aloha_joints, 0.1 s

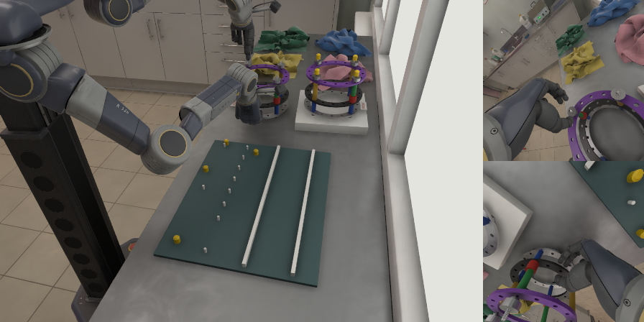R joints -4 53 -63 66 61 -63 152, 495 211 52, 11 95 -31, -4 -30 -95, 24, tips 15 28 125, 24 67 125, 6 67 126, -10 40 66, -21 39 60. L joints 53 100 -97 97 72 -107 132, 459 359 173, 0 0 -100, 3 -100 0, 35, tips 15 -22 125, 24 -71 125, 7 -72 125, -10 -40 66, -21 -39 60. Torso joints 659. Base. Camera 548 -823 641, -9 78 -62, 100 8 -4
[0.933, 1.745, -1.700, 1.701, 1.260, -1.875, 2.312, 0.36, 0.015, -0.022, 0.125, 0.024, -0.071, 0.125, 0.007, -0.072, 0.125, -0.010, -0.040, 0.066, -0.021, -0.039, 0.060, -0.073, 0.925, -1.096, 1.145, 1.064, -1.097, 2.656, 0.25, 0.015, 0.028, 0.125, 0.024, 0.067, 0.125, 0.006, 0.067, 0.126, -0.010, 0.040, 0.066, -0.021, 0.039, 0.060, 0.659, 0.000, 0.000, 0.000]

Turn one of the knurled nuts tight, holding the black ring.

[0.933, 1.739, -1.705, 1.701, 1.254, -1.871, 2.314, 0.36, 0.015, -0.021, 0.124, 0.024, -0.071, 0.125, 0.007, -0.072, 0.125, -0.011, -0.040, 0.066, -0.021, -0.039, 0.060, -0.074, 0.925, -1.096, 1.144, 1.064, -1.097, 2.656, 0.21, 0.015, 0.031, 0.125, 0.024, 0.065, 0.125, 0.006, 0.062, 0.126, -0.010, 0.040, 0.066, -0.021, 0.039, 0.060, 0.659, 0.000, 0.000, 0.000]
